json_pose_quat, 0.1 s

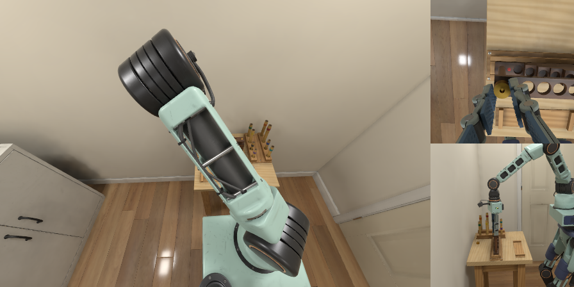R 505 184 177, 1 -1 -100, 29 -96 1, 22. Base. Camera -5 131 760, 62 -4 -78, -6 -100 0
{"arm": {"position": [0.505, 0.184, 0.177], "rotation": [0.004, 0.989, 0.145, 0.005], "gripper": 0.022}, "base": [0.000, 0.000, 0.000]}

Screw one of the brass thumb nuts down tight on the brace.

{"arm": {"position": [0.505, 0.183, 0.177], "rotation": [0.004, 0.990, 0.144, 0.004], "gripper": 0.034}}
